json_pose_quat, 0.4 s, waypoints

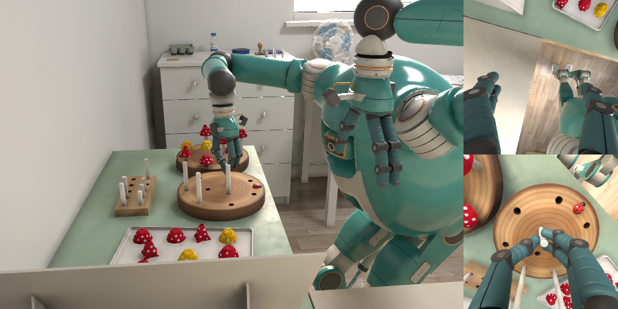R 424 -119 85, -3 3 -100, -49 87 4, 0, tips 0 -9 145, 12 8 147, -12 8 147. L 296 325 262, 0 0 -100, 0 -100 0, 126, tips 0 75 145, 12 -74 147, -12 -74 147. Base. Camera 677 874 528, -24 -90 -37, -96 27 -1
{"right": {"position": [0.424, -0.119, 0.085], "rotation": [0.010, 0.255, -0.967, -0.016], "gripper": 0.000, "thumb": [0.000, -0.009, 0.145], "index": [0.012, 0.008, 0.147], "middle": [-0.012, 0.008, 0.147]}, "left": {"position": [0.296, 0.325, 0.262], "rotation": [0.000, -1.000, 0.000, 0.000], "gripper": 0.126, "thumb": [0.000, 0.075, 0.145], "index": [0.012, -0.074, 0.147], "middle": [-0.012, -0.074, 0.147]}, "base": [0.000, 0.000, 0.000]}

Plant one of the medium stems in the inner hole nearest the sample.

{"right": {"gripper": 0.005, "thumb": [0.000, -0.014, 0.145], "index": [0.012, 0.013, 0.146], "middle": [-0.012, 0.013, 0.146]}, "left": {"position": [0.296, 0.325, 0.263]}}
